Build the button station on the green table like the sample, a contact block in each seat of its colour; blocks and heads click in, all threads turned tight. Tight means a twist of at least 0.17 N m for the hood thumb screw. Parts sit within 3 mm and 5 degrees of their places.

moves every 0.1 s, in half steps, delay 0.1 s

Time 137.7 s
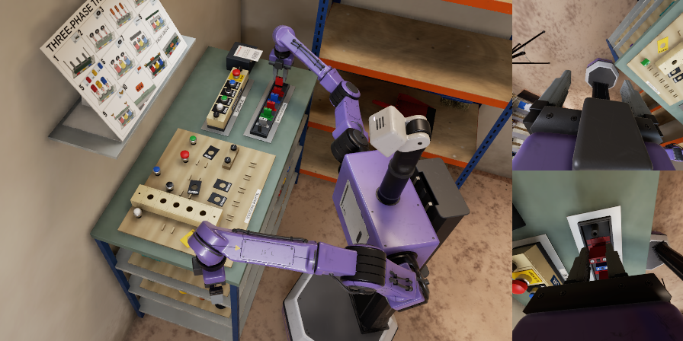C554 R531832613500600500594500466031e588800555 L476775363500600500483500599094e559729352

R500552500
R500554500
R500544500
R502532499
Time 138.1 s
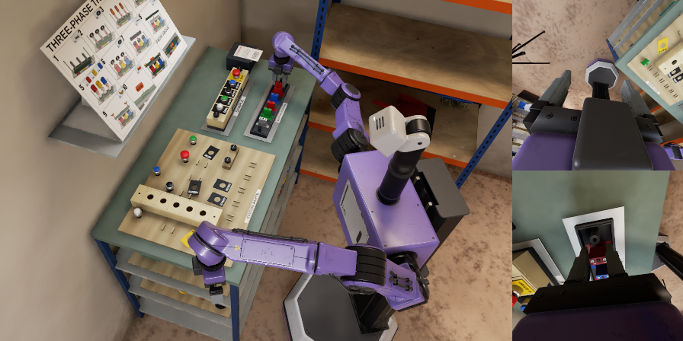C554 R531840613500600499594499466031e589802555 L476775363500600500483500599094e559729352

R503524501
R503522503e497512499
R502526506e494512500
R503532508499502498500
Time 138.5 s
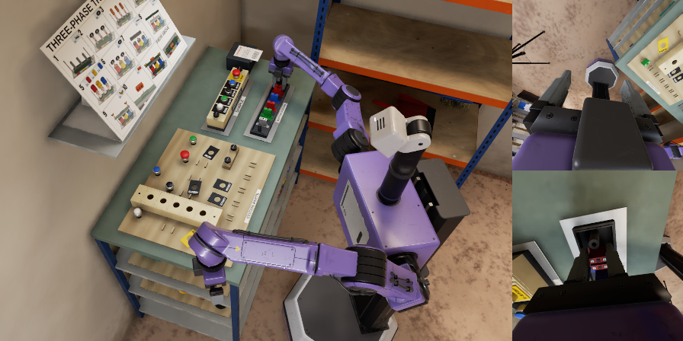C554 R531843613500600500594500466031e589803554 L477775362500600500483500599094e559729352

R503532508
R503530508
R501518504
R500506500500500500500
